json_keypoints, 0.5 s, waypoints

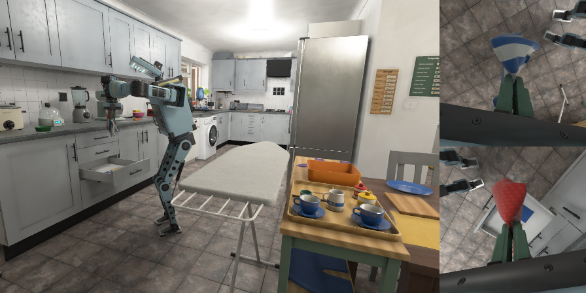R 442 -171 1122, 0 1 -100, 100 0 0, 4. L 445 166 1039, 1 0 -100, -100 0 -1, 4. Base. Camera 593 1963 1207, -48 -85 -20, -87 49 3
{"right": {"points": [442.4, -171.7, 1242.3, 430.2, -170.7, 1122.3, 454.6, -170.6, 1122.3]}, "left": {"points": [444.3, 166.6, 1159.4, 433.2, 166.5, 1039.3, 456.8, 166.4, 1039.5]}, "base": [0.0, 0.0, 0.000]}

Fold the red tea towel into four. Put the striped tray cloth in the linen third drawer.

{"right": {"points": [442.6, -171.7, 1242.4, 432.4, -170.7, 1122.4, 452.4, -170.7, 1122.3]}, "left": {"points": [444.0, 166.6, 1159.4, 432.5, 166.4, 1039.3, 457.4, 166.3, 1039.5]}, "base": [10.7, -2.5, -0.319]}
